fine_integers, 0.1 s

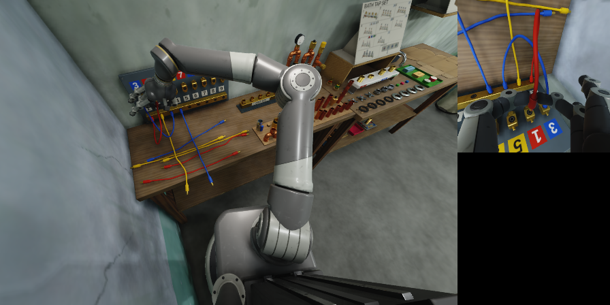R 617 404 203, 23 47 -85, -28 87 41, 7, tips 0 -18 156, 30 95 177, 0 13 159, -30 95 176. Base. Camera 11 149 692, 56 -6 -83, -11 -99 0
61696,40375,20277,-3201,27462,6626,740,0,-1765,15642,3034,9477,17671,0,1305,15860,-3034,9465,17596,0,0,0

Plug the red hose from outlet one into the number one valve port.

63170,40824,19561,-3167,27412,6645,0,0,-629,15056,3034,9467,17678,0,-494,14838,-3034,9432,17611,5,0,0
